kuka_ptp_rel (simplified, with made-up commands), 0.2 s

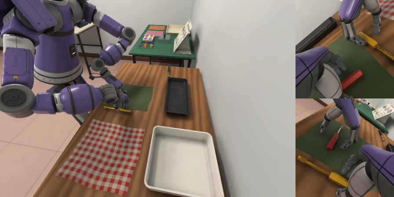R joints 42 56 -54 106 82 -52 -53, 349 -158 827, 0 0 -100, 11 99 0, 32, tips 15 23 124, 21 70 125, 4 70 125, -12 70 122. L joints 78 13 -121 119 12 -91 117, 286 -39 821, 0 0 -100, -99 12 0, 64, tips 15 -7 124, 21 -86 125, 4 -85 125, -13 -85 122. Torso joints 497. Base. Camera 604 -685 1395, -13 74 -66, 98 17 0

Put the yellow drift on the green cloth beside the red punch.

R: PTP_REL {A1 -0.69, A2 -0.53, A3 -0.16, A4 -1.24, A5 0.05, A6 0.86, A7 -0.79}
R: GRIP(22.4)
R: SET_thumb({thumb_x 0.0, thumb_y -1.2, thumb_z 0.0})
R: SET_index({index_x 0.0, index_y 0.2, index_z 1.0})
R: SET_middle({middle_x 0.0, middle_y -0.9, middle_z 0.0})
L: GRIP(64.0)
